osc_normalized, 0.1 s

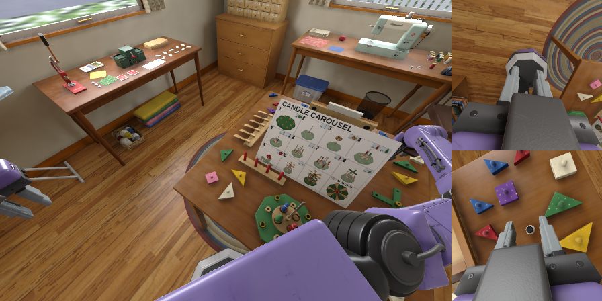R 230 -918 846, 17 -56 -81, -96 -28 0, 42. L 401 330 1051, 0 0 -100, 50 -87 0, 27. Base. Camera 108 -28 1424, 57 -24 -79, -39 -92 0

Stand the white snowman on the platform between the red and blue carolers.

[0.000, 0.004, -0.073, 0.000, 0.000, 0.000, 0.11, 0.000, 0.000, 0.000, 0.000, 0.000, 0.000, 0.43, 0.000, 0.000, 0.000]
